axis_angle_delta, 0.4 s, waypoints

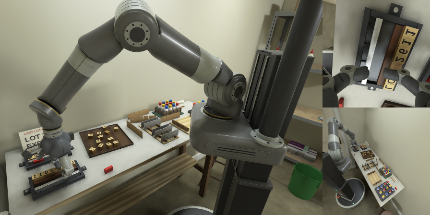R 644 197 45, 3 -3 -100, 88 -47 4, 25, tips 0 -25 158, 30 125 157, 0 23 160, -30 122 159. Base. Camera 186 667 571, 15 -91 -39, -98 -18 6

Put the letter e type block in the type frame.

position: 0.3 -7.9 2.0; rotation: 0.00 -0.02 1.00 36.3; gripper: 2.4; thumb: 0.0 0.0 0.0; index: 0.0 0.0 0.0; middle: 0.0 -0.1 0.0; ring: 0.0 0.4 -0.4
base: 0.0 0.0 0.0
